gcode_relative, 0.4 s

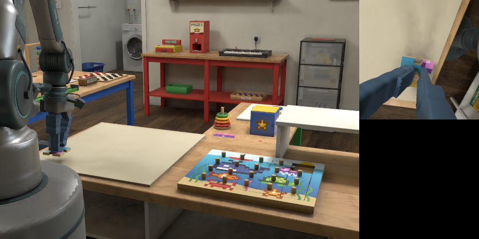R 389 234 55, -14 -2 -99, -98 -14 14, 9. Base. Camera -434 -660 461, 83 49 -27, 50 -86 0

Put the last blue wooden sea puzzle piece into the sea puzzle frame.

G91 G1 X35.9 Y-81.0 Z11.5 A-0.3 B-0.1 C-11.9 S0.0
